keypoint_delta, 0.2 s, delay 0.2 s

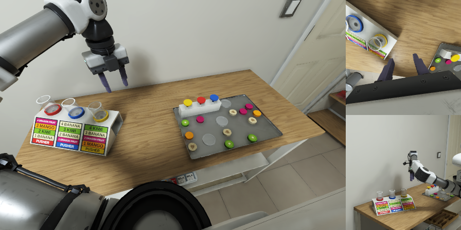R -194 287 388, -1 100 0, 78 1 63, 51. Base. Head -15 49. Camera 506, 0 75 66, 100 0 0

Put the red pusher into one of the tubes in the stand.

R597509522503501499499500504
